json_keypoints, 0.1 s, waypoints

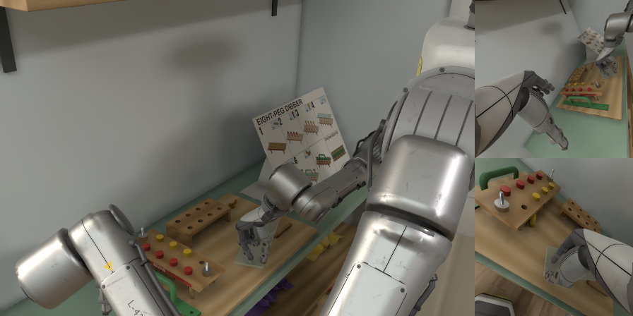R 439 -70 37, -20 3 -98, 97 -15 -20, 9, tips 16 33 134, 16 69 136, 7 47 80, -11 44 71. L 533 312 219, 12 -34 -93, -55 76 -34, 104, tips 9 10 133, 25 -112 135, 7 -113 135, -11 -113 131. Camera 44 778 759, 42 -79 -44, -88 -48 2
{"right": {"points": [462.5, -73.9, 154.5, 424.9, -67.9, 39.7, 453.2, -72.3, 33.9], "thumb": [15.6, 32.6, 133.8], "index": [16.2, 69.3, 135.6], "middle": [7.0, 46.8, 80.4], "ring": [-10.7, 43.5, 71.3]}, "left": {"points": [518.6, 352.1, 331.3, 498.7, 358.5, 197.9, 566.9, 264.6, 240.6], "thumb": [8.8, 9.9, 133.1], "index": [24.9, -112.5, 134.8], "middle": [6.5, -112.5, 135.3], "ring": [-11.4, -113.2, 131.3]}}

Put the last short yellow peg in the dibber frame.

{"right": {"points": [462.5, -74.5, 152.5, 423.4, -68.3, 38.3, 451.0, -72.7, 32.2], "thumb": [15.8, 32.9, 133.8], "index": [16.2, 68.3, 135.7], "middle": [6.9, 46.8, 80.1], "ring": [-10.9, 43.3, 71.3]}, "left": {"points": [518.0, 352.3, 331.0, 498.1, 357.4, 197.6, 567.2, 264.4, 241.1]}}
